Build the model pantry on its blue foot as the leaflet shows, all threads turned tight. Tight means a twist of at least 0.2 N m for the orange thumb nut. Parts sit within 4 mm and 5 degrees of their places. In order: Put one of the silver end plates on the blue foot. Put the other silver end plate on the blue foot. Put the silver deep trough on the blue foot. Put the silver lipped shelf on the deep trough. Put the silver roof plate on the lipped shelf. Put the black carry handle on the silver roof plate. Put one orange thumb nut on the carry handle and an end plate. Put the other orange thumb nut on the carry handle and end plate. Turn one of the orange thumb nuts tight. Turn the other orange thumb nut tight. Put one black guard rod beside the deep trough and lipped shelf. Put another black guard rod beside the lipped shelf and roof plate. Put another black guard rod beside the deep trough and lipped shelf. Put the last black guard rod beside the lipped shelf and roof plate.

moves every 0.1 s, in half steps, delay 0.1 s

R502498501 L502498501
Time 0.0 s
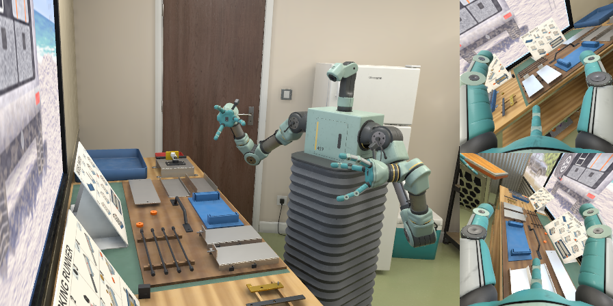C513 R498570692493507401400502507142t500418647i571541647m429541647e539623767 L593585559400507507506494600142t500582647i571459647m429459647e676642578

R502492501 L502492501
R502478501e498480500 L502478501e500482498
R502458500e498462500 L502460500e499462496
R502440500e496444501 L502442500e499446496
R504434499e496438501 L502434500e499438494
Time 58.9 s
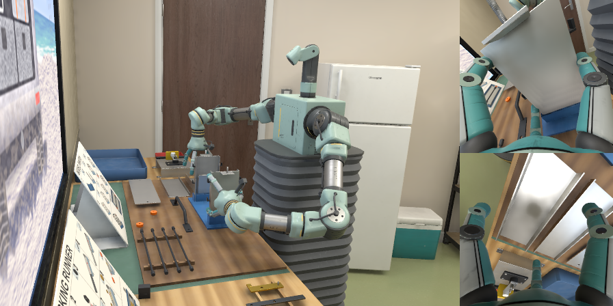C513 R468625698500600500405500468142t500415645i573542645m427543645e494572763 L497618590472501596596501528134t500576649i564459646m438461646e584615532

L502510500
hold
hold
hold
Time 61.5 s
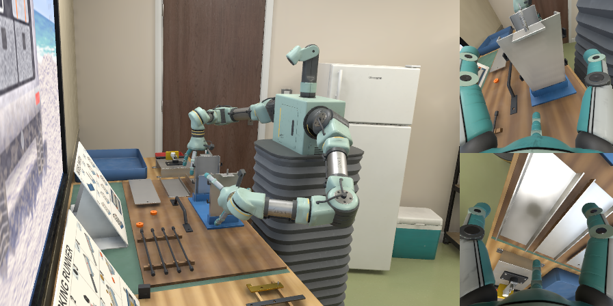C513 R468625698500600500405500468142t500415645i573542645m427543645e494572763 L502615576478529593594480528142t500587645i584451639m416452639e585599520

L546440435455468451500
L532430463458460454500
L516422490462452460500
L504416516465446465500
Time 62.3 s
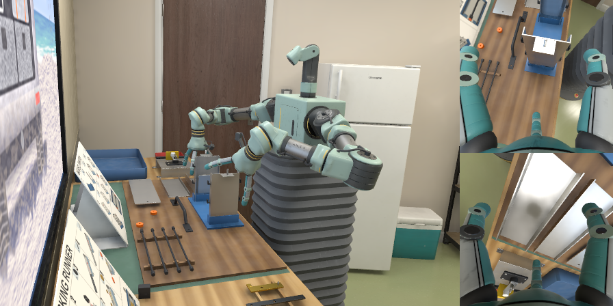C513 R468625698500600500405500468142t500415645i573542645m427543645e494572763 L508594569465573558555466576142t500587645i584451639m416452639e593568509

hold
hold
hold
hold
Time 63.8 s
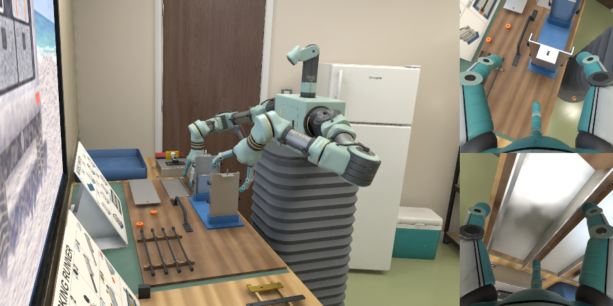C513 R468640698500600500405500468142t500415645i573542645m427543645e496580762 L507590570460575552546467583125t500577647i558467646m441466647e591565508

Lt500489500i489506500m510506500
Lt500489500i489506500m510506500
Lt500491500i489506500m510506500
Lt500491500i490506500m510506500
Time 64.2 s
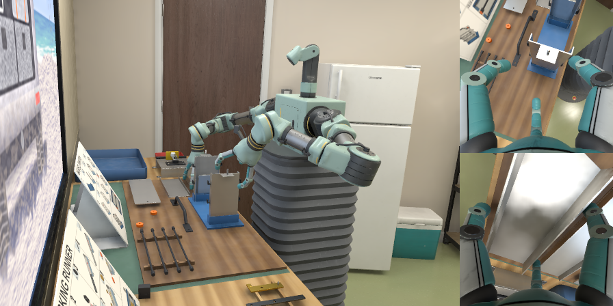C513 R468642698500600500405500468142t500415645i573542645m427543645e497582762 L507590570460575552546467583098t500564647i545474646m453473647e591565508

R502498500500502500500 Lt500491500i490506500m510506500
Lt500490500i491506500m510506500
Rm501499501 Lt500490500i496503500m505503500
Rt500503500i495497501m505497501 Lt500490500i496502500m504502500
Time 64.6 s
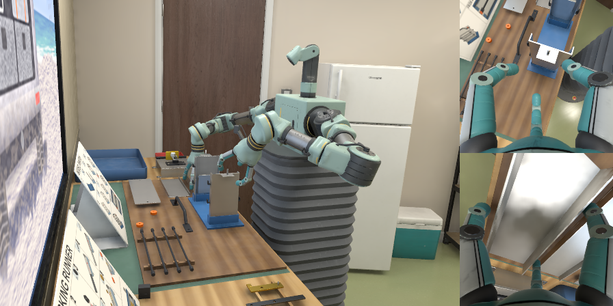C513 R468642698500600500405500469142t500415645i573542645m427543645e497582762 L507590570460575552546467583074t500553647i534480647m464479647e591565508

Rt500516506 Lt500489500i498501500m504502500
Rt500526508i495497501 Lt500488500
Rt500525507i494497501m505497501 Lt500496499i494504499m506504499
Rt500520504i494497501m505497501 Lt500488497i482510494m518510494
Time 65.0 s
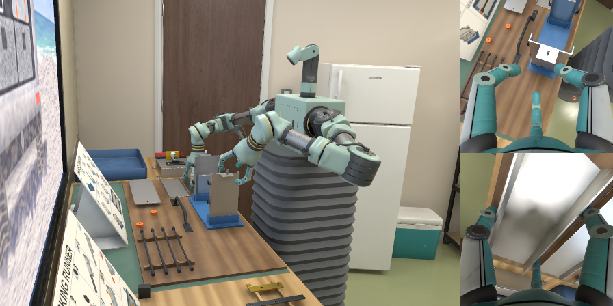C513 R468642698500600500405500469135t500431651i568540646m432540646e497582762 L507590570460575552546467583060t500540647i532481647m468482647e591565508

R500498502t500521503i495495501m505495501 Lt500495499i495503499m505503499
Rt500525503i497494501m503494501 Lt500487497i489506496m511506496
R500498502499500502500t500527503i498494501m502494501 Lt500503501i510494503m490494503
Rt500527502m501493501
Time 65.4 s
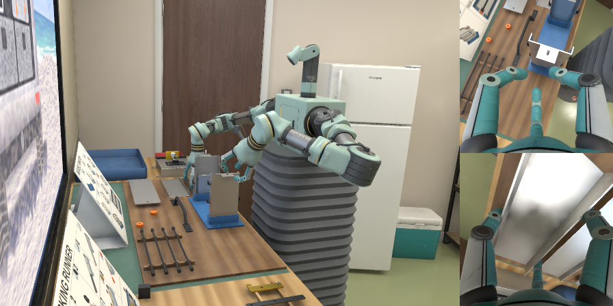C513 R468642698501600500405501469133t500435652i566543645m434543645e497581762 L507590570460575552546467583036t500530645i521488643m479488644e591565508

Rt500527502i499492501 Lt500507502
Li505497501
hold
hold
R500472500
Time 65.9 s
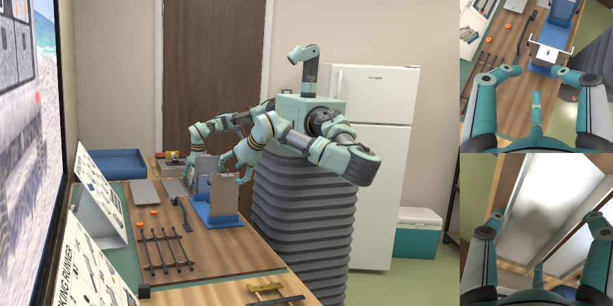C513 R468642698501600500405501469133t500438653i566545644m433545645e497581762 L507590570460575552546467583056t500536646i531482646m469482647e591565508

R500440500
R500402500
R502378501
R504378501
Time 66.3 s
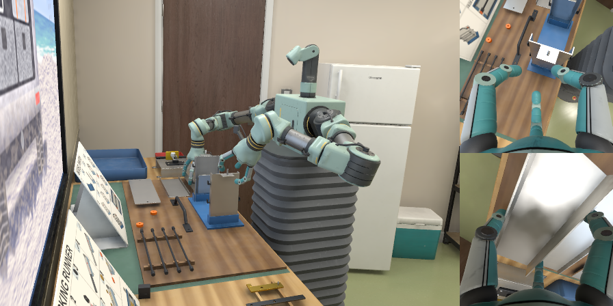C513 R468635698500600500405500469133t500439654i566546644m433547644e496578763 L507590570460576552546467583056t500536646i531482646m469482647e591565508

R504396501
R502432501
R502462500
R502484500
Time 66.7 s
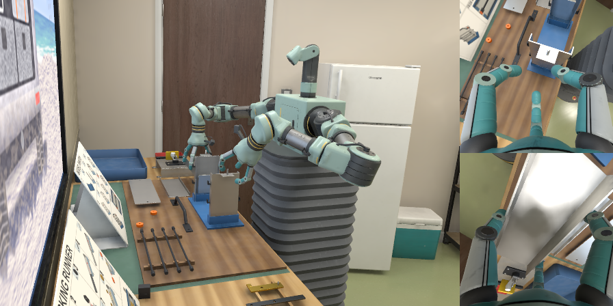C513 R468619698499600500405499469133t500439654i566546644m433547644e494568764 L507590570460575552546467583056t500536646i531482646m469482647e591565508

hold
hold
R502466500
R503434497
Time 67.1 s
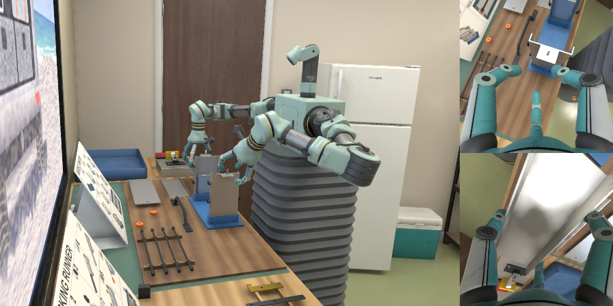C513 R468617698500600500405500469133t500439654i566546644m433547644e493567764 L507590570460575552546467583056t500536646i531482646m469482647e591565508

R502394493502500501500e478446485
R504372491
R503356487
R506354480502500501500
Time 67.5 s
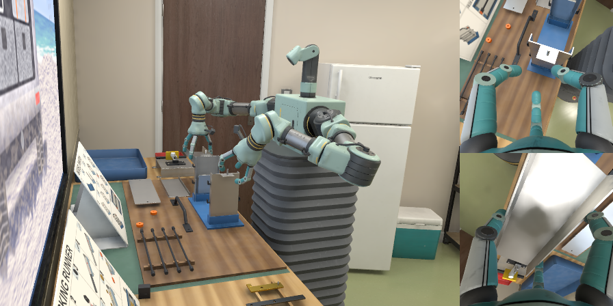C513 R468605698499600500405500469133t500439654i566546644m433547644e491560762 L507590570460576552546467583056t500536646i531482646m469482647e591565508

R514368456e468394452
R524390427502498501500e464386435
R533426398e451408409
R538458376502500501500
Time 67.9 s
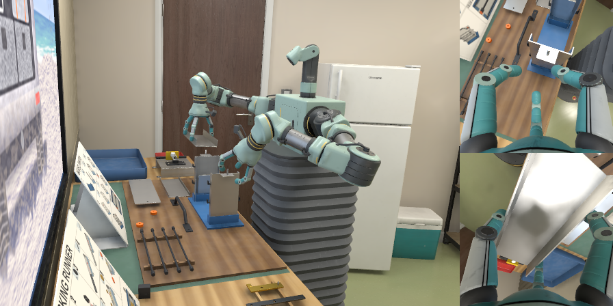C513 R469584692499600501405499469133t500439654i566546644m433547644e486544756 L507590570460576552546467583056t500536646i531482646m469482647e591565508

R542484365
R543496360
R545500360
R545500360500500500500e459478354
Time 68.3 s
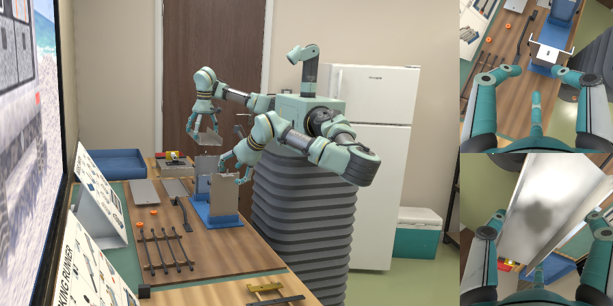C513 R475579671498600503405499469133t500439654i566546644m433547644e478534739 L507590570460575552546467583056t500536646i531482646m469482647e591565508

R545500360e466486350
R545500360e476490347
R545500360500500502500e486490347
R545500362e495492351
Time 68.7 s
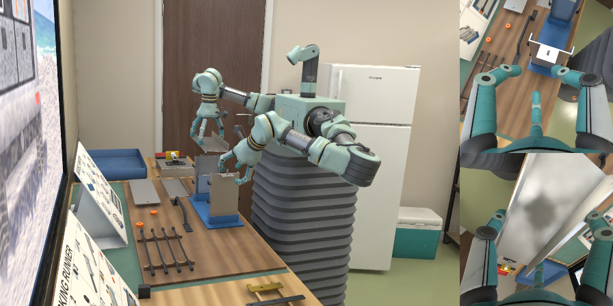C513 R481580648498600504405499469133t500439654i566546644m433547644e472530715 L507590570460575552546467583056t500536646i531482646m469482647e591565508

R543504368
R540510382
R528524417
R518536455
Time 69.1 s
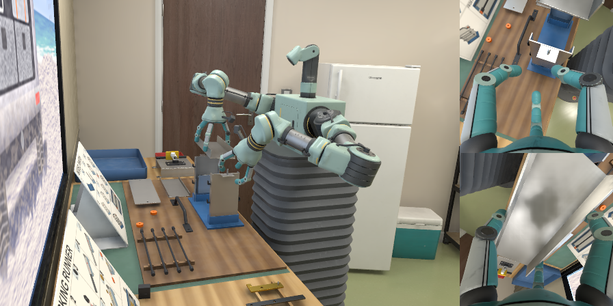C513 R488581627497600504405499469133t500439654i566546644m433547644e472528692 L507590570460575552546467583056t500536646i531482646m469482647e591565508

R507532486
hold
hold
hold
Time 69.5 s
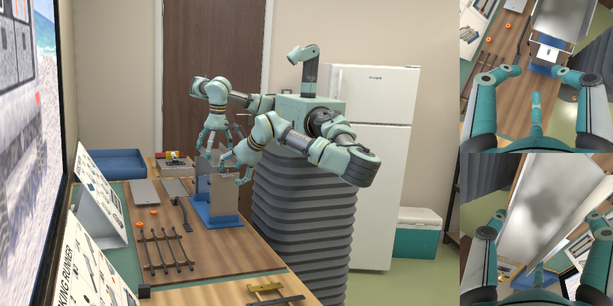C513 R490586620497600504405499469133t500439654i566546644m433547644e472532686 L507590570460575552546467583056t500536646i531482646m469482647e590565508

hold
R502502500500498500500
R500508500e495522497
R498512500
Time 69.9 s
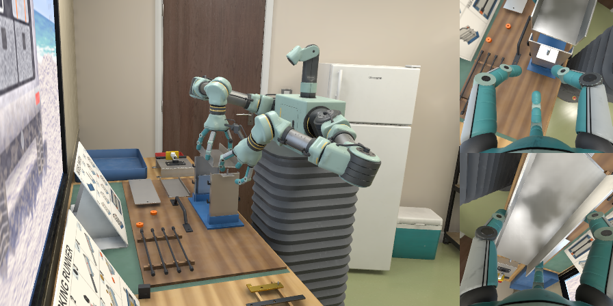C513 R490587620497600504405499469133t500439654i566546644m433547644e472532686 L507590570460575552546467583056t500536646i531482646m469482647e591565508

R499514502
R499512502
R500510502
R500508502
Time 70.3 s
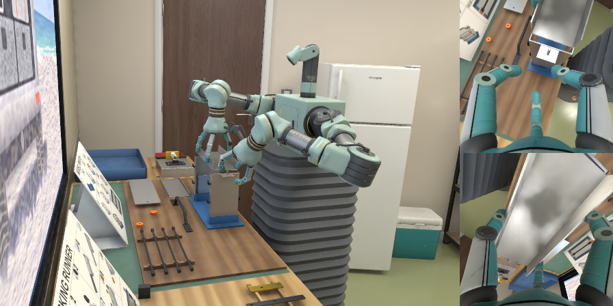C513 R489589620497600504405499468133t500439654i566546644m433547644e471535685 L507590570460575552546467583056t500536646i531482646m469482647e591565508

R503506503
R503504503
R503500503500498500500
R505498503
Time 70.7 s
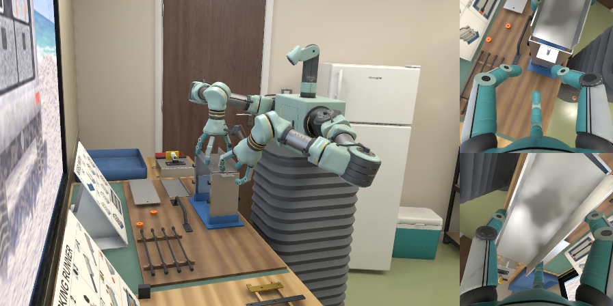C513 R489591620497600504405499468133t500439654i566546644m433547644e471537685 L507590570460575552546467583056t500536646i531482646m469482647e591565508

R505496503500496500500
R505500503
R503506503
R501510504500500500500
